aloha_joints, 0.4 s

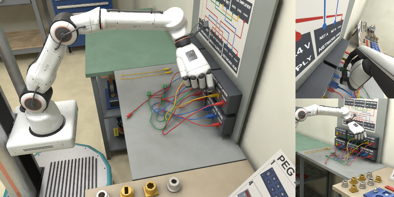R joints 4 27 68 -60 80 74, 769 -172 167, 28 2 -96, 7 -100 0, 0, tips 23 52 154, 27 82 157, 9 64 89, -14 61 79, -31 59 72. Torso joints 320. Base. Camera 428 -953 775, 11 78 -62, 99 -16 -3
[0.075, 0.468, 1.188, -1.050, 1.405, 1.284, 0.00, 0.023, 0.052, 0.154, 0.027, 0.082, 0.157, 0.009, 0.064, 0.089, -0.014, 0.061, 0.079, -0.031, 0.059, 0.072, 0.320, 0.000, 0.000, 0.000]

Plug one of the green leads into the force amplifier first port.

[0.081, 0.366, 1.332, -1.044, 1.358, 1.326, 0.00, 0.028, 0.065, 0.147, 0.029, 0.068, 0.149, 0.009, 0.065, 0.087, -0.015, 0.062, 0.078, -0.031, 0.060, 0.071, 0.320, 0.000, 0.000, 0.000]
